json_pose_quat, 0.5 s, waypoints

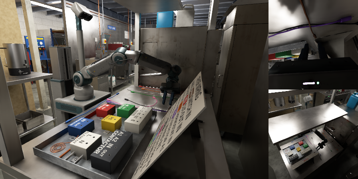R 727 -74 67, 0 -74 -67, 99 -8 10, 28. Base. Camera 865 -839 356, -39 88 -28, 91 41 1
{"arm": {"position": [0.727, -0.074, 0.067], "rotation": [0.306, 0.686, 0.603, -0.269], "gripper": 0.028}, "base": [0.000, 0.000, 0.000]}

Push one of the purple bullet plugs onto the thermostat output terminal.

{"arm": {"position": [0.734, -0.101, 0.047], "rotation": [0.342, 0.601, 0.653, -0.310]}}
